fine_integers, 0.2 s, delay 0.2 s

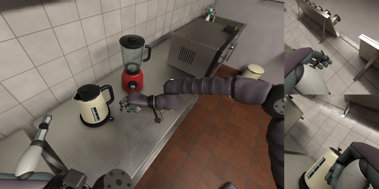R 693 58 164, 41 49 -77, 49 59 64, 0, tips 22 47 89, 16 42 141, 7 35 80, -9 32 70, -22 32 63. L 568 362 471, 99 -5 9, -2 -97 -25, 114, tips 15 24 137, 21 -109 141, 4 -109 141, -13 -110 136, -28 -111 118. Camera 316 217 733, 55 -40 -74, -54 -84 5
69280,5780,16415,9444,25832,9398,0,2186,4660,8910,1557,4232,14061,668,3466,8041,-901,3210,7019,-2237,3190,6280,56794,36192,47074,-19990,3060,-22010,11420,1504,2438,13741,2106,-10929,14061,401,-10931,14050,-1255,-10998,13595,-2805,-11108,11814

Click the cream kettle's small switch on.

66668,4030,18103,9421,25908,9373,0,2182,4639,8883,1531,4286,14099,663,3456,8039,-903,3211,7009,-2205,3197,6292,56830,36184,47057,-19979,3051,-22011,11420,1504,2438,13741,2106,-10929,14061,401,-10931,14050,-1255,-10998,13595,-2805,-11108,11814
